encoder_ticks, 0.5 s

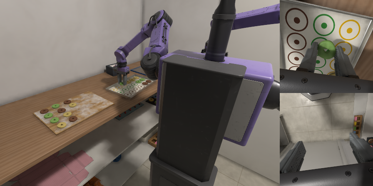R joints 144 8 69 100 116 90 -132, 355 56 267, 0 0 -100, 0 100 0, 94. L joints 130 12 -64 111 71 -58 -84, 264 602 63, 0 0 -100, -1 100 0, 37. Torso joints 691. Base. Camera -547 -98 534, 74 50 -46, 57 -82 2
3688,2136,2832,3186,3369,3074,545,94,3531,2190,1315,3306,2853,1392,1087,37,691,0,0,2048

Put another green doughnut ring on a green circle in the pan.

3687,2136,2832,3187,3369,3073,546,94,3448,2151,1415,3125,2843,1330,1329,36,691,0,0,2048
